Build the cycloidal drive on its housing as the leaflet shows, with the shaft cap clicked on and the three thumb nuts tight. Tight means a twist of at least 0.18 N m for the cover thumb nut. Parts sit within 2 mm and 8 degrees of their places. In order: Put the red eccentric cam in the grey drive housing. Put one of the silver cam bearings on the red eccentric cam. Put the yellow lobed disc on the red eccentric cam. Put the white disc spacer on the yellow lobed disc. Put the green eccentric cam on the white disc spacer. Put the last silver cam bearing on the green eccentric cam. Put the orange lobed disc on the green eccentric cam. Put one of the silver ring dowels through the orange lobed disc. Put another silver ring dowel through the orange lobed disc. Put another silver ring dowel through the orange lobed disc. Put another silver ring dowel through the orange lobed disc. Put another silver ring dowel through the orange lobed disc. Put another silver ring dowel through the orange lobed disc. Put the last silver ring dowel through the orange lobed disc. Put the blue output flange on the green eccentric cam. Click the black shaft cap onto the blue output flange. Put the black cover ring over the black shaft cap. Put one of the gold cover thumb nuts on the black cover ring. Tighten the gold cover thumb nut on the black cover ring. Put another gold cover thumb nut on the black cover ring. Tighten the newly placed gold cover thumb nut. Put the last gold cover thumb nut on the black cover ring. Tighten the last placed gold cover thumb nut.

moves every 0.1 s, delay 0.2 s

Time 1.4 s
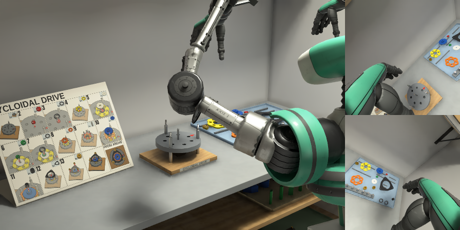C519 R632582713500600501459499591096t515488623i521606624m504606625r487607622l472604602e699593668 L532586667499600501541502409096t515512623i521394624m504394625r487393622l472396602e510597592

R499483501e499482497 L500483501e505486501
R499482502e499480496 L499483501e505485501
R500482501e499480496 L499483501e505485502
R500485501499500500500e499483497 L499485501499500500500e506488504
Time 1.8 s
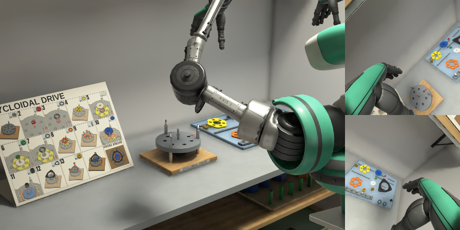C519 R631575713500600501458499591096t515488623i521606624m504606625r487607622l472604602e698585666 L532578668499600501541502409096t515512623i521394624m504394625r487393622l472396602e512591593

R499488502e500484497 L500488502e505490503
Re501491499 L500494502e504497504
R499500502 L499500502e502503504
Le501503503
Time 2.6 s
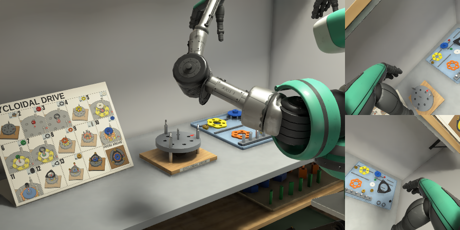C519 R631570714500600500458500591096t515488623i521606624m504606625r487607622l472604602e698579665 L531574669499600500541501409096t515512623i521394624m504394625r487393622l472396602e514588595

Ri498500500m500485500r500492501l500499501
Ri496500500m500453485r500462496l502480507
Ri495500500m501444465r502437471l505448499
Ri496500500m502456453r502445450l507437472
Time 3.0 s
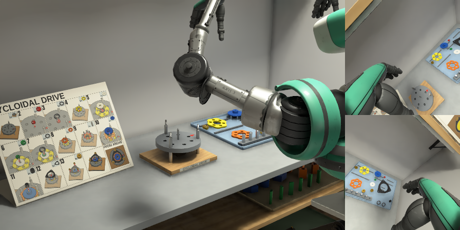C519 R631570714500600500459500591094t515488623i519606624m504588624r487595623l472600604e698579665 L531574669500600500541500409096t515512623i521394624m504394625r487393622l472396602e514588595

Rm502481463r502471450l505456452
Rr501494471l502485459
Rl500500480
Rr501501497
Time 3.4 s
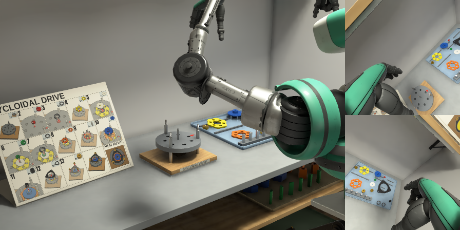C519 R631570714500600500459500591072t515488623i515605624m506544576r489540569l478538565e698579665 L531574669500600500541500409096t515512623i521394624m504394625r487393622l472396602e514588595

R499500500m500500499l501500498
R497501499499500502500
R492502498498500505500
R487503497496500509500
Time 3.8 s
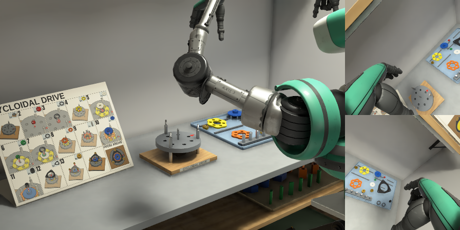C519 R630570714499600499459500591072t515488623i515605624m506544574r490541566l479539560e698579665 L531574669500600500541500409096t515512623i521394624m504394625r487393622l472396602e514588595

R481504496494499512500
R475504494492499516500e502509502
R470504491489500520500e503510502
R468502488486500523500e503513503
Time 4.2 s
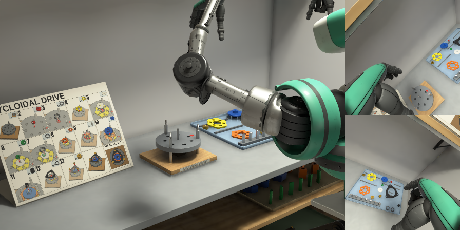C519 R622572712482598491458501591072t515488623i515605624m506544574r491541566l479539560e698582667 L531574669500600500541500409096t515512623i521394624m504394625r487393622l472396602e514588595

R466499485482501526500e502515504
R465495483477502529500e503517504
R466489481471502532500e504520503
R469482481466503534500e504522503
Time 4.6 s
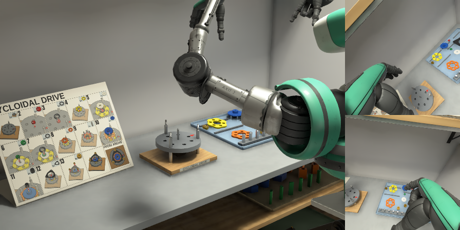C519 R606571705448579468458509590072t515488623i515605624m506544574r491541566l479539560e699588668 L531574669499600500541501409096t515512623i521394624m504394625r487393622l472396602e514588595

R474475482460504534500e505522502
R481470486454503534500e506524501
R490464494448503535500
R501460504442502535500
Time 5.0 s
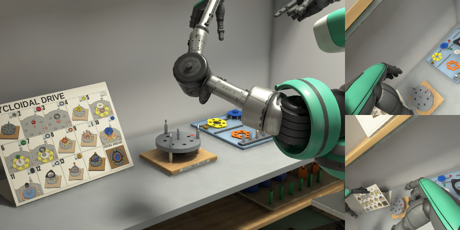C519 R593560697420519443451536580072t515488623i515605624m506544574r491541566l479539560e700597669 L531574669500600500541500409096t515512623i521394624m504394625r487393622l472396602e514588595

R511462514436499534500
R519468524432496533500
R524479531429492530500
R524492532429487527500e510524493
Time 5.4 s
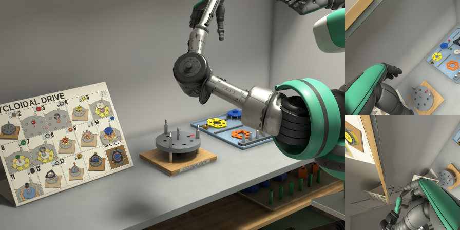C519 R597541703432435467427560532072t515488623i515605624m506544574r491541566l479539560e703608669 L531574669500600500541500409096t515512623i521394624m504394625r487393622l472396602e514588595

R520505529431482524500e510521493
R515517525433479522500e509521492
R509528523434478520500
R505536520434477518500
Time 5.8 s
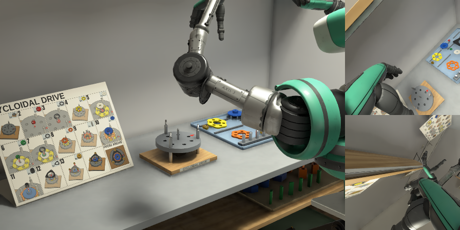C519 R606542718460417538411526463072t515488623i515605624m506544574r491541566l479539560e707617666 L531574669500600500541500409096t515512623i521394624m504394625r487393622l472396602e514588595

R501545518433478517500
R498553514432481516500
R496562508430484514500
R494570499429487511500e510515489
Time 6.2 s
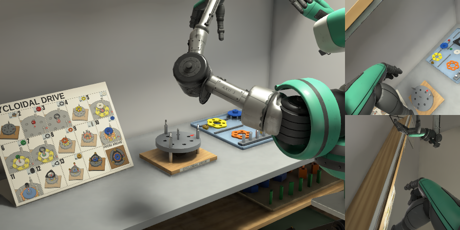C519 R607563728455472585430452447072t515488623i515605624m506544574r491541566l479539560e711624661 L531574669500600500541500409096t515512623i521394624m504394625r487393622l472396602e514588595

R493573488431490508500e508515490
R494574477435492503500e508512490
R499567470443496498500e508507490
R505558468452500494500e507505492
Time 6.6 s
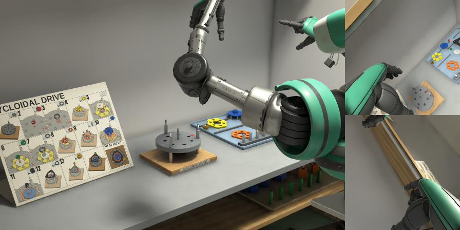C519 R604597723441548565443418509072t515488623i515605624m506544574r491541566l479539560e715630657 L531574669500600500541500409096t515512623i521394624m504394625r487393622l472396602e514588595

R512548472462503490500e506503494
R517540478470504486500e504501497
R521531484478505484500e502499498
R524525487483506484500e502500498
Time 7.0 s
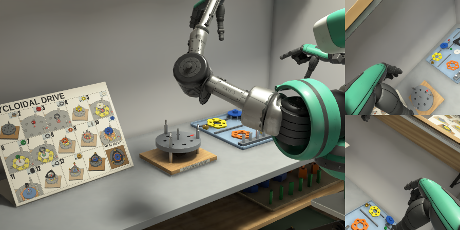C519 R609620709451583526436445553072t515488623i515605624m506544574r491541566l479539560e718632654 L531574669500600500541500409096t515512623i521394624m504394625r487393622l472396602e514588595

R525521488486506485500e502500499
R525518488488505486500e501500499
R524514489489505487500e501500500
R522511490491504488500e500499500
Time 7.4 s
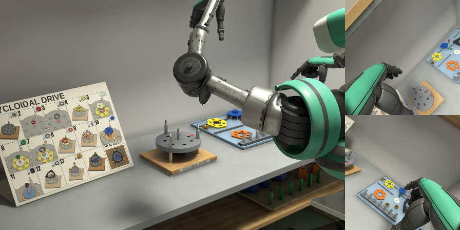C519 R620630702471595509432473568072t515488623i515605624m506544574r491541566l479539560e719632652 L531574669500600500541500409096t515512623i521394624m504394625r487393622l472396602e514588595

R519510491492503489500
R516507492494503491500e500499500
R514506493495503493500e499501500
R510504495496502494500e499501501
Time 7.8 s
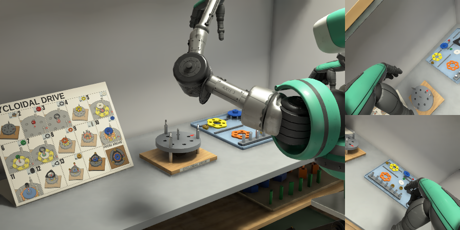C519 R629635698486599499433492574072t515488623i515605624m506544574r491541566l479539560e720631652 L531574669500600500541500409096t515512623i521394624m504394625r487393622l472396602e514588595

R507502497497501496500e499500501
R503500498
R501500499
hold
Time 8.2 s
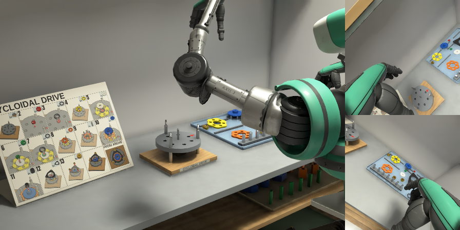C519 R632636696492599494434499576072t515488623i515605624m506544574r491541566l479539560e720632652 L531574669500600500541500409096t515512623i521394624m504394625r487393622l472396602e514588595

hold
B500500501
B500499506
B501496513
B501494522
B501492531
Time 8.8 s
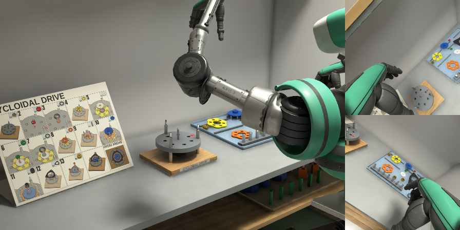C519 R631636696492599494434499575072t515488623i515605624m506544574r491541566l479539560e719632654 L530574668500600500542500409096t515512623i521394624m504394625r487393622l472396602e514588593

B501490539
B502488547
B503486555
B503485561
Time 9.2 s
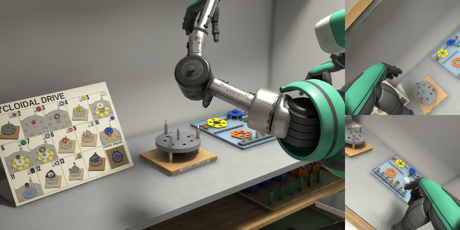C519 R621636698492599493426499568072t515488623i515605624m506544574r491541566l479539560e712632666 L524574659499600500551500414096t515512623i521394624m504394625r487393622l472396602e515588582

B503483567
B504482572
B504481576
B504480579
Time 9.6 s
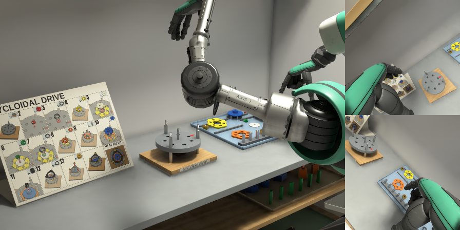C519 R602636698494599492415499553072t515488623i515605624m506544574r491541566l479539560e696632684 L513574642499600500566500425096t515512623i521394624m504394625r487393622l472396602e520588564

B504479582
B504479583
B504479584
B505479584
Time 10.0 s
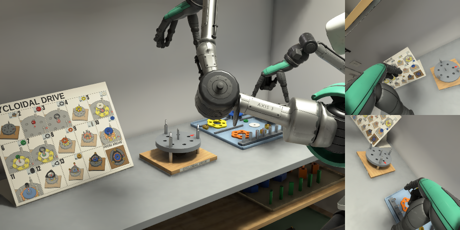C519 R579636693496599491405499531072t515488623i515605624m506544574r491541566l479539560e673632702 L506574618499600500582500443096t515512623i521394624m504394625r487393622l472396602e530588543

B505479582
B504480579
B504481576
B504482573
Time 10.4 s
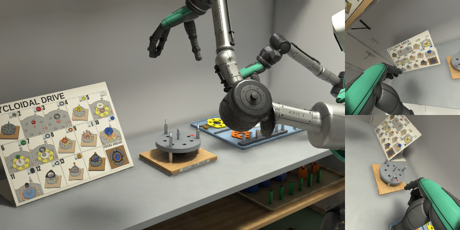C519 R556636683498599490400499507072t515488623i515605624m506544574r491541566l479539560e645632714 L503574592499600500593500464096t515512623i521394624m504394625r487393622l472396602e545588526

B503483568
B502484561
B502486555
B502488548
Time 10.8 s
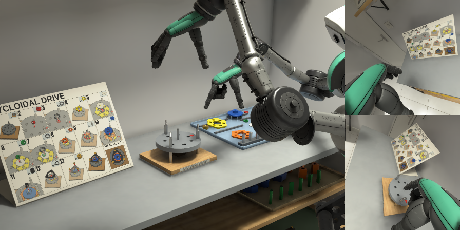C519 R539636669500599490401499486072t515488623i515605624m506544574r491541566l479539560e621632719 L507574570500600500599500485096t515512623i521394624m504394625r487393622l472396602e561588514

B502490540
B502492532
B501494524
B500496515
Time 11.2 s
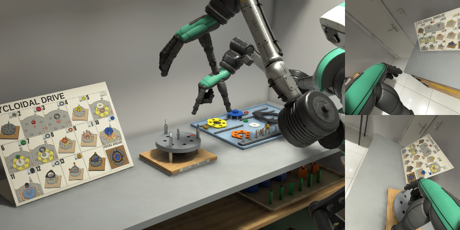C519 R530636659502599490404499473072t515488623i515605624m506544574r491541566l479539560e606632719 L511574556499600500600501498096t515512623i521394624m504394625r487393622l472396602e572588509

hold
hold
hold
hold
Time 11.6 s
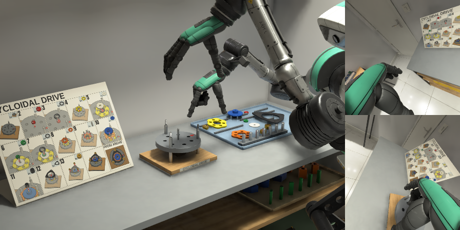C519 R528636656502599490405499469072t515488623i515605624m506544574r491541566l479539560e602632719 L513574552499600500600501502096t515512623i521394624m504394625r487393622l472396602e574588508

hold
hold
hold
R503500507t500505501i500490501
R506501516t500511501i500484500
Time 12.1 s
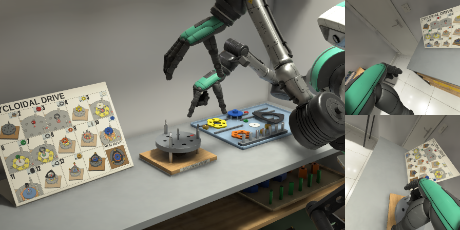C519 R528636656502599490405499469072t515488623i515605624m506544574r491541566l479539560e602632719 L513574552500600500600500502096t515512623i521394624m504394625r487393622l472396602e574588508

R510502526t500511501i500484497
R513504533501501500500t500511500i500487489e534491514
R515505540501502500500t500510495i501487484e535506507
R517506546501503500500t500512488i501489487e532524497
